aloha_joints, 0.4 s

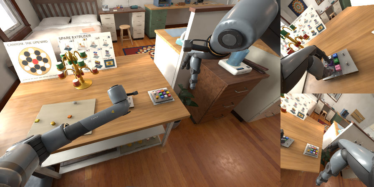R joints 58 70 -25 118 -110 97 -129, 491 -154 1143, 0 0 -100, 100 0 0, 96, tips 17 -13 122, 29 106 124, 6 107 125, -18 107 121. L joints 29 39 -49 107 8 -88 85, 584 165 849, 5 0 -100, -88 -48 -4, 8, tips 17 -29 124, 25 -64 125, 6 -44 75, -13 -40 66. Torso joints 649. Camera 127 5 1405, 69 5 -72, 7 -100 0
[0.505, 0.685, -0.854, 1.863, 0.144, -1.541, 1.487, 0.08, 0.017, -0.029, 0.124, 0.025, -0.064, 0.125, 0.006, -0.044, 0.075, -0.013, -0.040, 0.066, 1.020, 1.230, -0.428, 2.065, -1.920, 1.690, -2.251, 1.00, 0.017, -0.013, 0.122, 0.029, 0.106, 0.124, 0.006, 0.107, 0.125, -0.018, 0.107, 0.121, 0.649]

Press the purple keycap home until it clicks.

[0.504, 0.717, -0.803, 1.931, 0.195, -1.591, 1.441, 0.10, 0.017, -0.030, 0.124, 0.025, -0.065, 0.125, 0.006, -0.044, 0.074, -0.013, -0.040, 0.066, 1.022, 1.230, -0.427, 2.066, -1.919, 1.692, -2.250, 1.00, 0.017, -0.013, 0.122, 0.029, 0.106, 0.124, 0.006, 0.107, 0.125, -0.018, 0.107, 0.121, 0.649]
